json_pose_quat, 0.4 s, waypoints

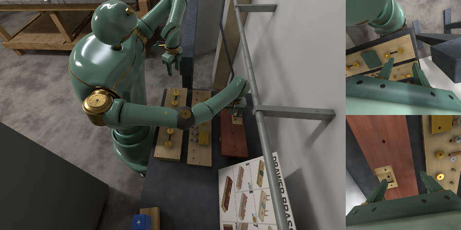R 633 -31 80, -1 0 -100, -100 -1 1, 88. L 321 137 217, 0 0 -100, 50 86 0, 50. Base. Camera 451 -567 811, -13 56 -82, 99 14 -6
{"right": {"position": [0.633, -0.031, 0.080], "rotation": [0.001, 0.711, -0.703, -0.004], "gripper": 0.088}, "left": {"position": [0.321, 0.137, 0.217], "rotation": [0.000, -0.260, -0.966, 0.000], "gripper": 0.050}, "base": [0.000, 0.000, 0.000]}

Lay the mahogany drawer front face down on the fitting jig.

{"right": {"position": [0.633, -0.030, 0.050], "rotation": [0.002, 0.711, -0.703, -0.002]}, "left": {"rotation": [0.002, -0.256, -0.967, 0.001]}}
